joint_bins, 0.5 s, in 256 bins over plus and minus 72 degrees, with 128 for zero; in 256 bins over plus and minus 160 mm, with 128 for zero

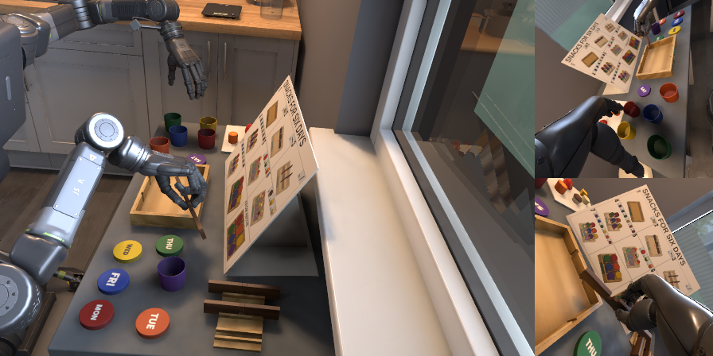R joints 58 36 -50 129 22 -91 32, 507 -126 91, 32 -19 -93, 88 43 22, 3, tips 16 41 124, 21 59 124, 4 58 122, -10 40 66, -21 39 60. L joints 80 85 -60 111 107 -66 -26, 441 348 142, 0 0 -100, -65 76 0, 96, tips 15 12 123, 21 -106 124, 4 -106 125, -13 -107 122, -28 -104 102. Torso joints 180. Base. Camera 597 -821 641, 8 82 -56, 100 -5 8

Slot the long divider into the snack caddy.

130 103 114 125 102 98 147 0 128 128 128 128 128 128 128 128 128 128 128 128 128 128 128 128 128 128 128 128 128 128 255 128 128 128 128 128 128 128 128 128 128 128 128 128 128 128 128 128 128 128
